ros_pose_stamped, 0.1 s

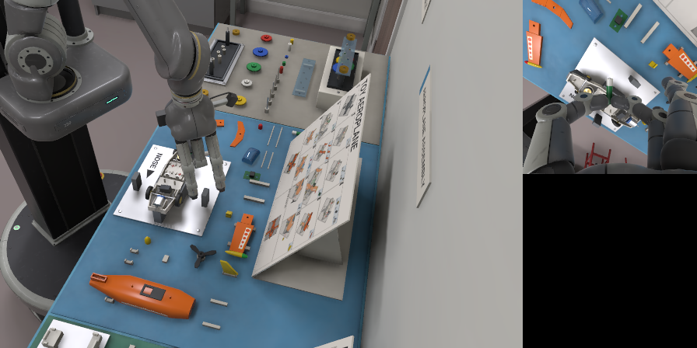R 448 104 117, -3 9 -100, 88 -47 -7, 3, tips 0 -15 157, 30 95 176, 0 11 160, -30 95 176. Base. Camera 1006 -385 887, -40 53 -75, 75 66 7
pose: {position: {x: 0.4478, y: 0.1038, z: 0.1171}, orientation: {x: -0.856, y: -0.514, z: -0.010, w: 0.048}}
gripper: {position: 0.0032}
thumb: {thumb_x: 0.0000, thumb_y: -0.0152, thumb_z: 0.1574}
index: {index_x: 0.0303, index_y: 0.0954, index_z: 0.1760}
middle: {middle_x: 0.0000, middle_y: 0.0113, middle_z: 0.1598}
ring: {ring_x: -0.0303, ring_y: 0.0946, ring_z: 0.1761}
base: {forward: 0.0000, left: 0.0000, turn_left: 0.000}

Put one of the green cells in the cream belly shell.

pose: {position: {x: 0.4309, y: 0.0888, z: 0.1128}, orientation: {x: -0.751, y: -0.657, z: -0.041, w: 0.053}}
gripper: {position: 0.0000}
thumb: {thumb_x: 0.0000, thumb_y: -0.0118, thumb_z: 0.1556}
index: {index_x: 0.0303, index_y: 0.0941, index_z: 0.1764}
middle: {middle_x: 0.0000, middle_y: 0.0061, middle_z: 0.1566}
ring: {ring_x: -0.0303, ring_y: 0.0941, ring_z: 0.1762}
base: {forward: -0.0001, left: 0.0000, turn_left: 0.000}
